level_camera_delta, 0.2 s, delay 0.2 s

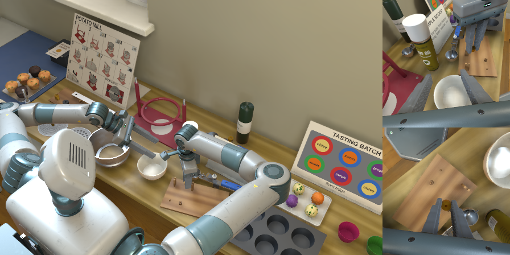R -6 1240 895, 0 100 0, -21 0 98, 22. L -140 1176 1015, 76 64 -7, -9 0 -100, 68. Base. Camera 1317, 1 72 69, 100 -1 0

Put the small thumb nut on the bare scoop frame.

R532488513500463500494 L511502494500498500500 B500500500
